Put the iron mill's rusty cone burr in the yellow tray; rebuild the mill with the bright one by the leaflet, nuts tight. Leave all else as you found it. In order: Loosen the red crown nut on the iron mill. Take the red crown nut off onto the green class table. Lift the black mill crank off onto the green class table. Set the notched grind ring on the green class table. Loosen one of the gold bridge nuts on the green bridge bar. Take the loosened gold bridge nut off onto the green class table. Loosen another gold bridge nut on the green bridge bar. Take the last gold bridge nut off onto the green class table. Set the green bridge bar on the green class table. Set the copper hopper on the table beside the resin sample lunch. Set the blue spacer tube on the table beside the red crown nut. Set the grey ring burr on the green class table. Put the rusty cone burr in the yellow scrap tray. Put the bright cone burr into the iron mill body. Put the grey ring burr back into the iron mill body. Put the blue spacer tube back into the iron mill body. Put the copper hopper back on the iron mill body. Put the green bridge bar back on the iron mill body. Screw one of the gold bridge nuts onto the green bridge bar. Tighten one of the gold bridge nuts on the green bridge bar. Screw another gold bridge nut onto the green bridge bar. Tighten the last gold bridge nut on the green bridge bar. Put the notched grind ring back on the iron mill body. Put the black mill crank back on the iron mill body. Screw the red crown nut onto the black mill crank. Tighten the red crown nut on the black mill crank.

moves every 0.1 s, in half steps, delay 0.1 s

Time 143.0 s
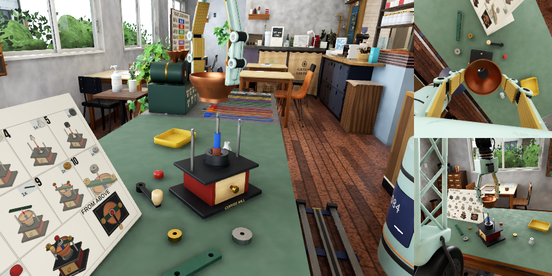C519 R505519413500600500439500579111e594359400

R441554559
R438554562
R438554562
R438554562
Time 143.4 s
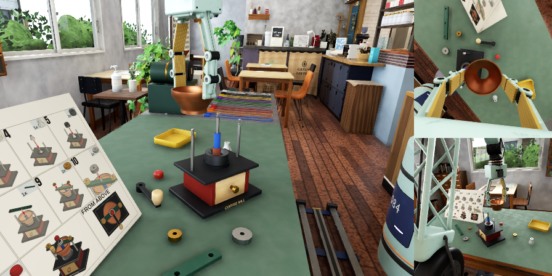C519 R492530426502600499439502580111e576367408

R438556562
R438556562
R438554562
R438554562
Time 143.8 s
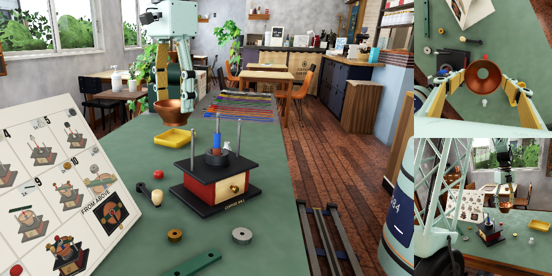C519 R479542439502600499439502580111e560377417

R438556562
R441560559
R445566555
R454578545
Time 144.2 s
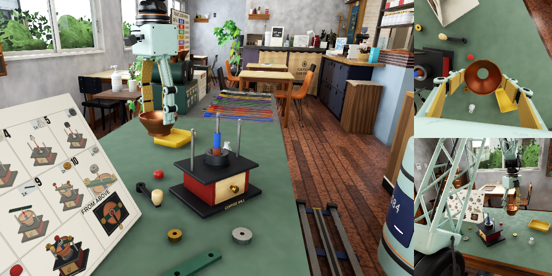C519 R466555452502600499439502580111e546390426

R467584532
R481578517
R493566507
R499544501
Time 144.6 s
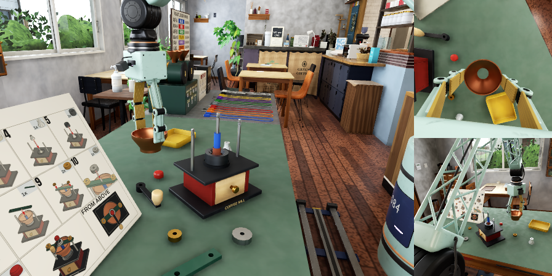C519 R458572460502600499439502580111e535403432

R500526500
R501510499
hold
hold
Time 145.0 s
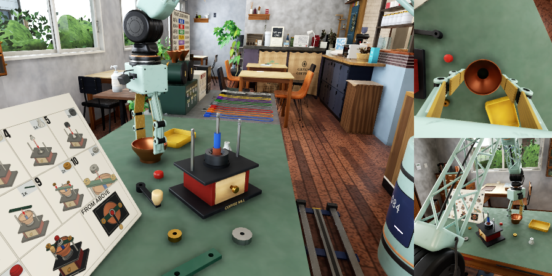C519 R458579460500600500439500580111e532406433

hold
R500500500500500500521
hold
hold
hold
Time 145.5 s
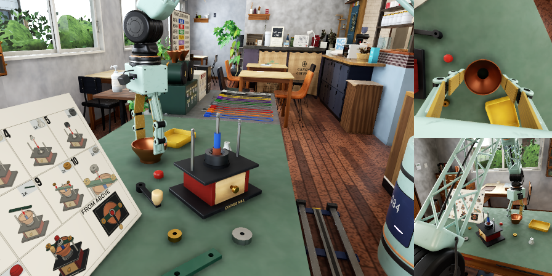C519 R458579460500600500439500580119e532406433

hold
hold
R500498500
R500486500
R501466499500500500497
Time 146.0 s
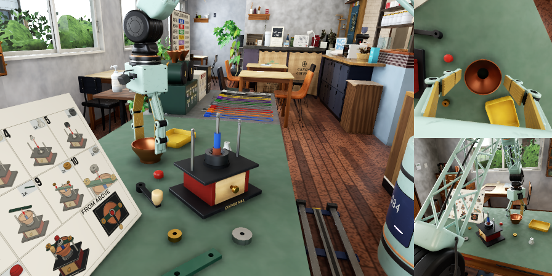C519 R458579460500600500439500580132e532406433

R506436494
R511416488500500500487
R528410471
R543418455499500499485
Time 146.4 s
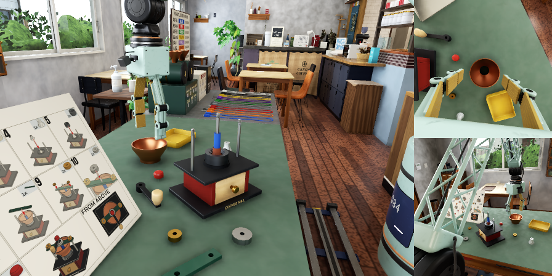C519 R460564458499600501439499580119e538398431

R558430442
R565440435498500496482
R568448432498500496500
R569448430498500496482
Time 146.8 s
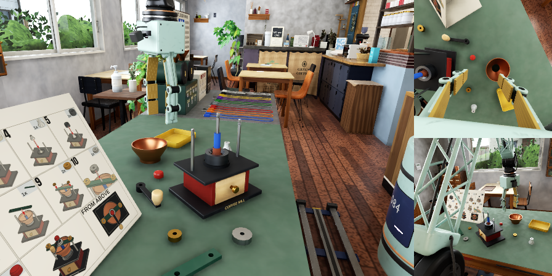C519 R472549446498600501440498580092e552384422

R571446432
R568448432496500496482
R568448432
R568448432497500494482
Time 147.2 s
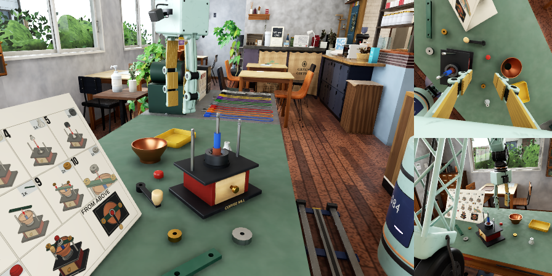C519 R487538431498600501440498580065e568372412

R568448432
R568448432498500496485
R564454436
R555468445496500496495
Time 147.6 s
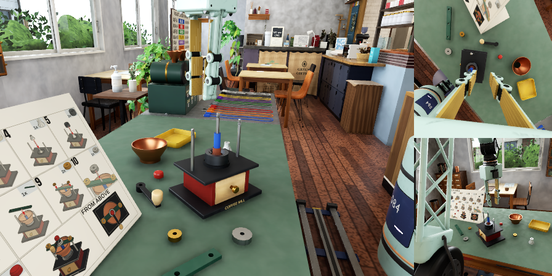C519 R501526417498600502440497580042e586362403

R539500462
R523526475
R508540488
R503534497
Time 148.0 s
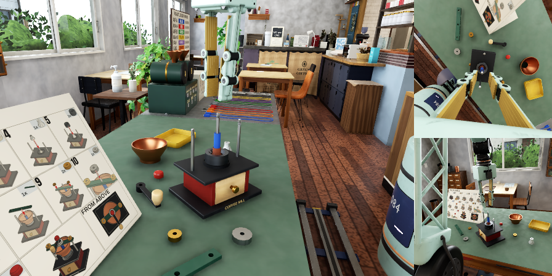C519 R509528409499600501440499580038e593359399

R501520501
hold
hold
hold
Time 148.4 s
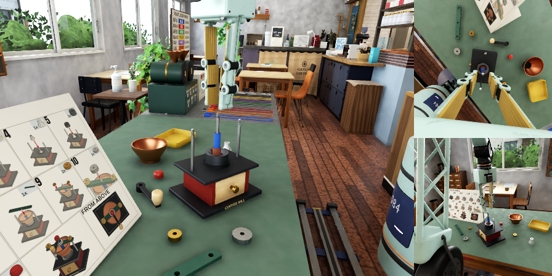C519 R509531409500600500440500580038e589360399

R501514499
R501532499
R499554499
R499568499
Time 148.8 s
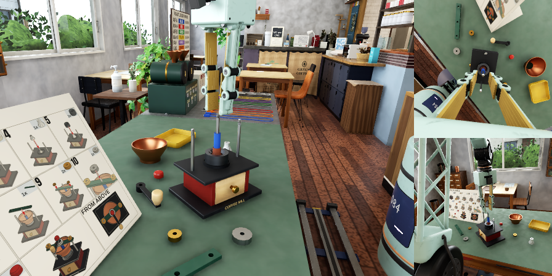C519 R509536409500600500440500580038e587361400

R500574500
R500570500
R500552500
R500534500
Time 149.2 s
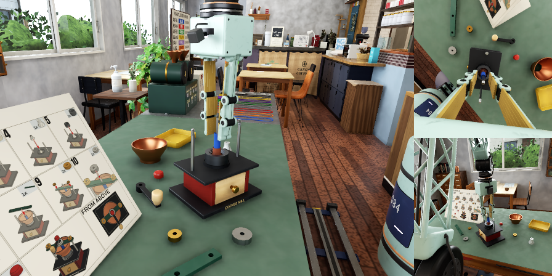C519 R509551409501600500440501580038e574367401

R503514500
R500504500
hold
R500498500500500500462
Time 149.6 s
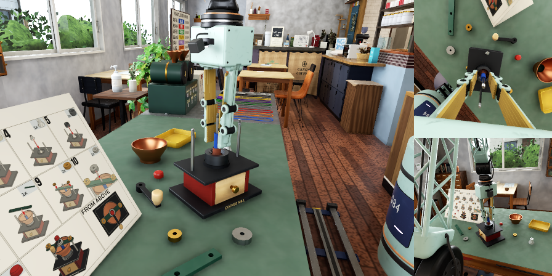C519 R509554409500600500440500580038e570369401

hold
hold
hold
hold
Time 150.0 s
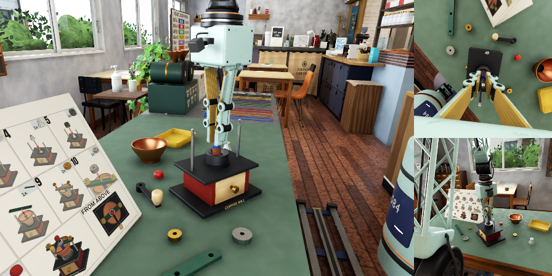C519 R509554409500600500440500580015e571369401

R500500500
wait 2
R500486500
R500466500
R501440499
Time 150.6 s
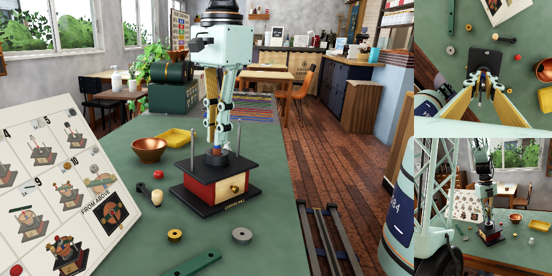C519 R509553409500600500440500580015e571369401

R500426500
R500414500
R499414501
R497428503
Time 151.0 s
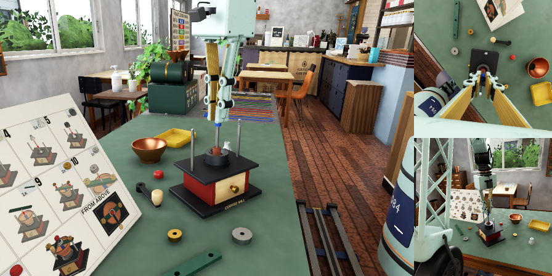C519 R509538409499600500440500580015e584362400

R495450509
R486486520
R478520532
R467554543
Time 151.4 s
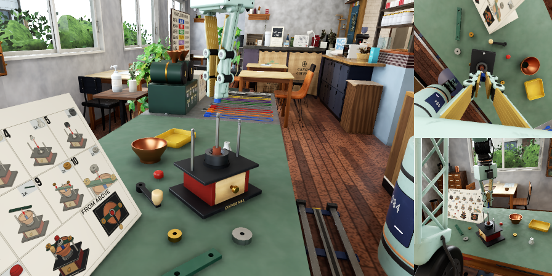C519 R508527411500600500440500580015e591359400

R464572552
R462580557
R462582560
R463582559
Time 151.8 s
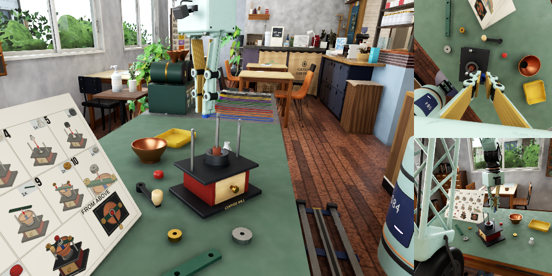C519 R500540421502600498440503580015e575367407

R460582559504500504500
R462584555
R464588552
R473594543
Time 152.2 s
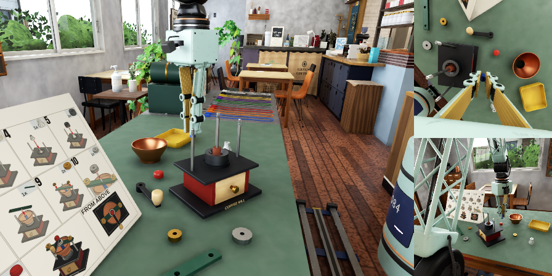C519 R492558434502600498440502580015e558379417

R481598532
R488588519
R493572507
R499550501
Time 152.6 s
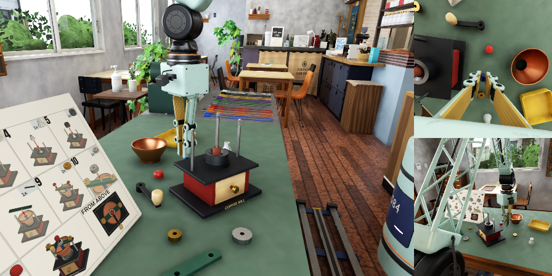C519 R488578441502600499440502580015e543392424

R500532500
R501514499
hold
hold
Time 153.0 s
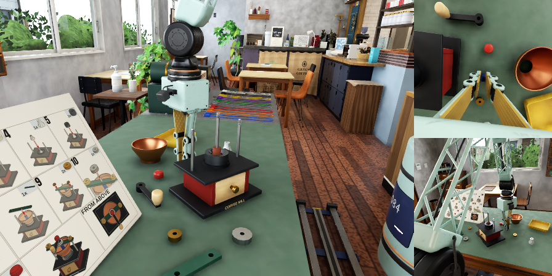C519 R487586441500600500440500580015e539396426

hold
R500500500500500500523
hold
hold
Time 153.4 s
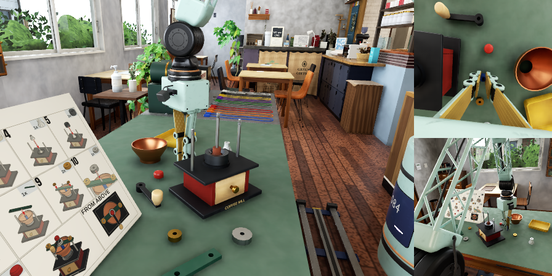C519 R487586441500600500440500580018e539396425

hold
hold
hold
R500492500
R500478500
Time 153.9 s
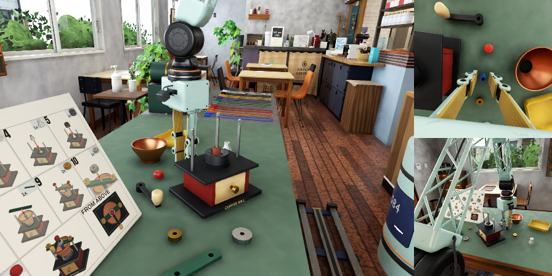C519 R487586441500600500440500580038e539396425

R501454499
R500430500
R501410499
R504400493
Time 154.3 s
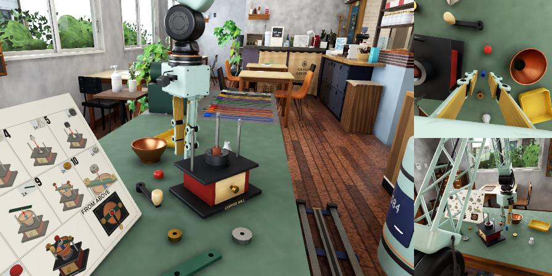C519 R487574441499600500440499580038e545390423

R508400486499500499505
R516400477
R523404467500500497512
R530410454
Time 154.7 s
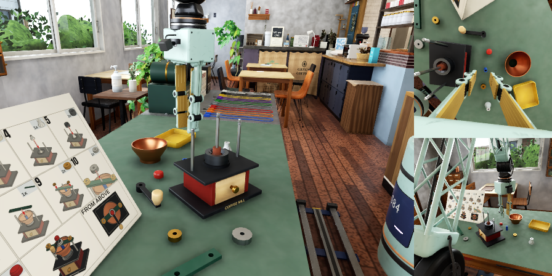C519 R490553437499600500440499580047e560377418

R535418445500500497508
R540426438
R544430434497500497509
R546436431
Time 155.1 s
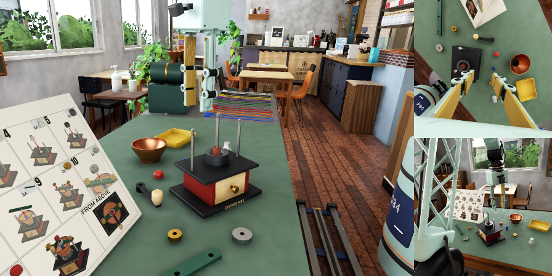C519 R498535425498600501440498580061e577366408

R545444432497500497507
R540456438
R530482454
R521514473
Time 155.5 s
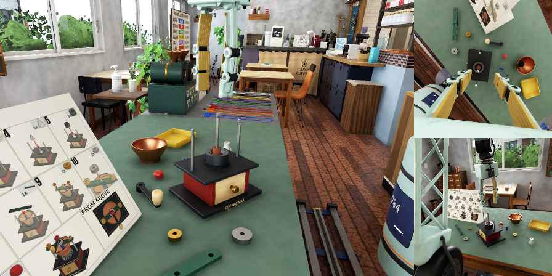C519 R507524412498600502440497580074e593359400

R508534486
R503538494
R501526499497500497503
hold
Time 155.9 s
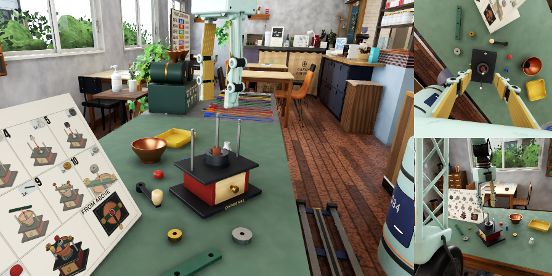C519 R509530409500600501440499580074e591360399

hold
hold
hold
hold
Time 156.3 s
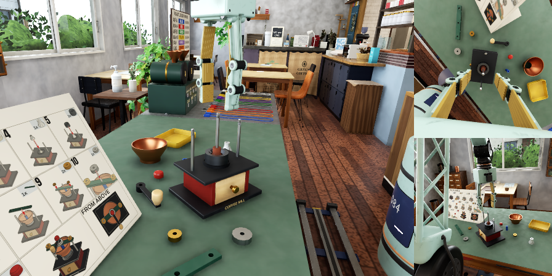C519 R509531409500600500440500580077e589360399

hold
R500516500
R500532500
R500556500
R500570500
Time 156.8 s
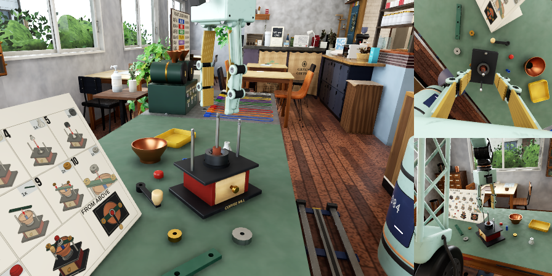C519 R509534409500600500440500580077e586361399

R499582501
R500584500
R500578500
R500570500
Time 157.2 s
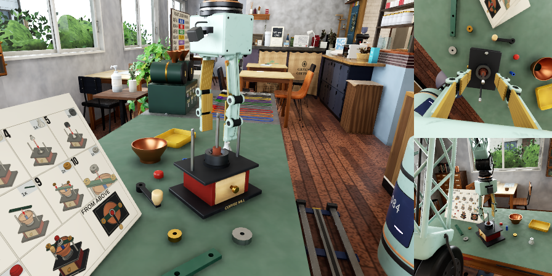C519 R509551409501600500440501580077e573368401

R501552499
R500534500
hold
R501504501
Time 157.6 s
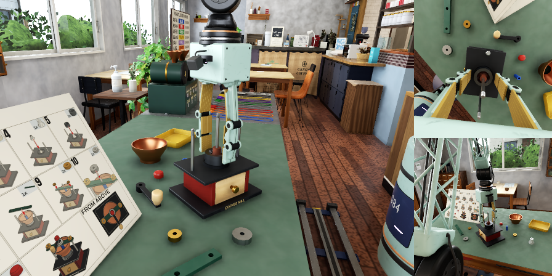C519 R509563409501600500440501580077e563374402

hold
R500500500501500501460
R500500500500500500460
R501500499500500500460
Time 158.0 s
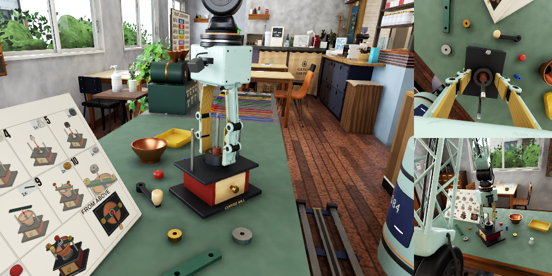C519 R509564409500600500440500580077e562374402

R500500500500500500460
R500500500500500500460
R500500500500500500490
R500500500500500500490
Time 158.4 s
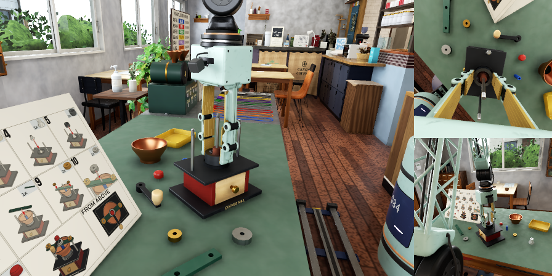C519 R509564409500600500440500580057e562374402

R500500500500500500490
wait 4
R500484500
R500466500
R500440500
R500420500
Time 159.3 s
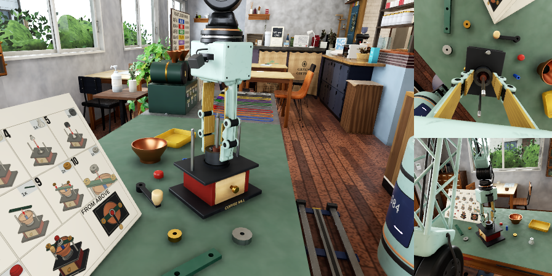C519 R509560409500600500440500580057e565372402

R500408500
R499408499
R499410499
R499410501
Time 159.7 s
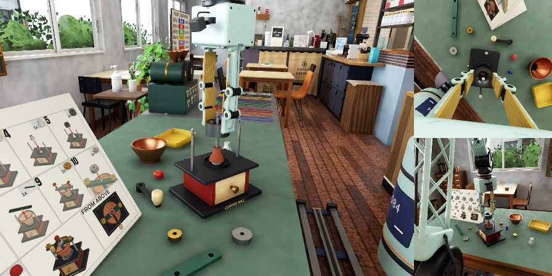C519 R509542409499600500440500580057e581364400

R503412506
R507424513
R519452526
R528488543
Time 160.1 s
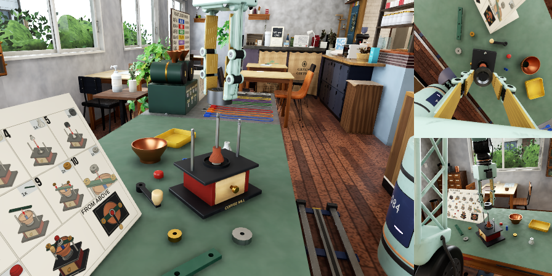C519 R510524410500600500440500580057e595358399

R540524560
R550546570
R551558574
R553560572
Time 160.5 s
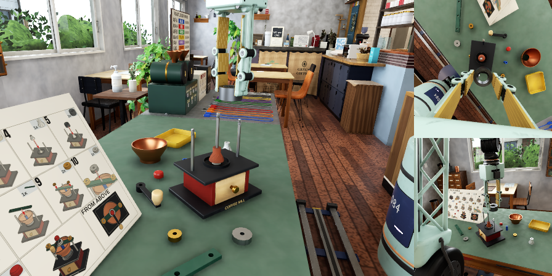C519 R518527422499600498440501580057e598357404

R550564570
R547568567
R542576560
R538584553
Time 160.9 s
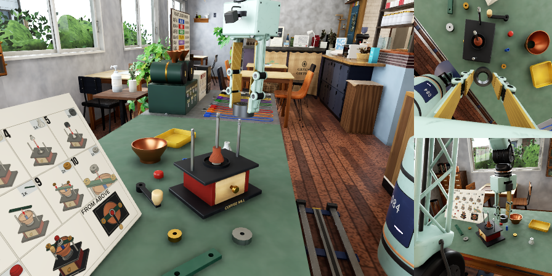C519 R529541437499600498440501580057e593360414

R532592545
R525598535
R519602524
R513600515
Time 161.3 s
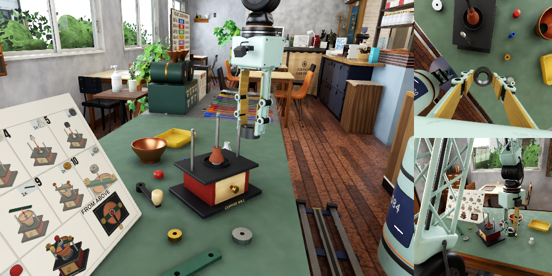C519 R536561447500600499440501580057e579369427

R507590507
R501572501
R500548497
R501528499
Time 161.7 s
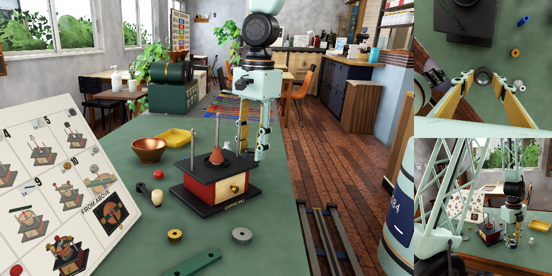C519 R537581449500600500440500580057e562382437

R501512499
hold
hold
hold
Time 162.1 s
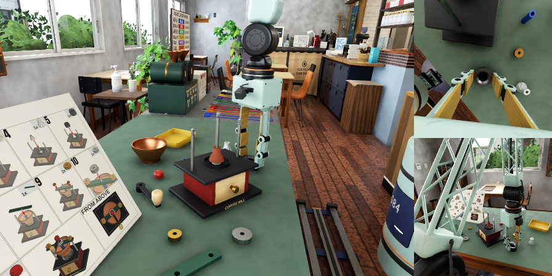C519 R538585449500600500440500580057e558385438

R500502500500500500519
hold
hold
hold
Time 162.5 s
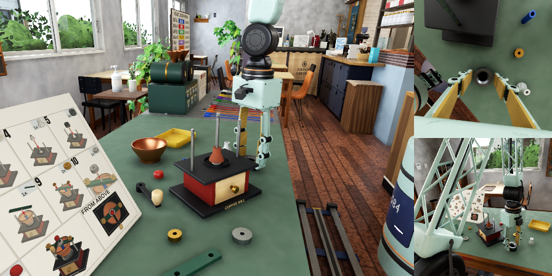C519 R537585449500600500440500580075e558385438

R500496500
R500484500
R500466500
R499440499
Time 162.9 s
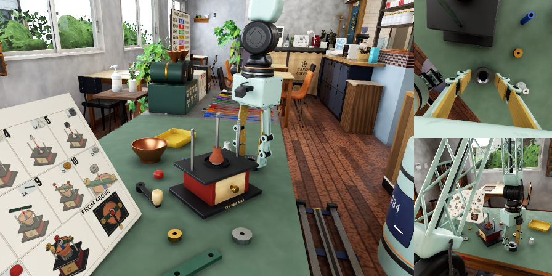C519 R538583449500600500440500580076e559384438

R497416497500500500497
R494402489
R487400479499500499495
R477404469
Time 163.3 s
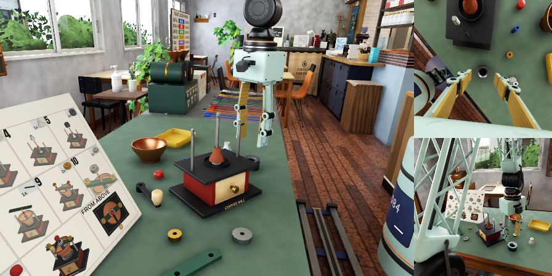C519 R537564447499600501440499580071e574372429

R468410458499500499494
R461418446
R455426437499498499494
R450438430
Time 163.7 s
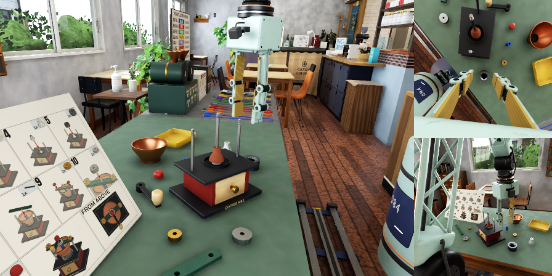C519 R529545438499600501440499580060e589362416

R447444425496500499493
R444448422
R446450423497500500494
R450454428
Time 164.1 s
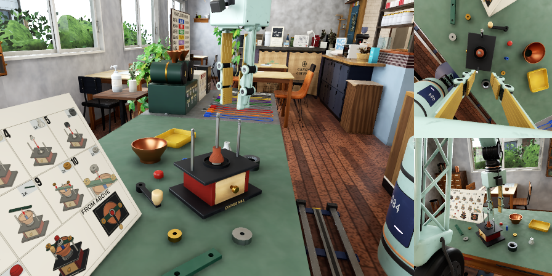C519 R518533422500600502440499580047e593359405

R456462436
R466484454
R477506469
R488524486
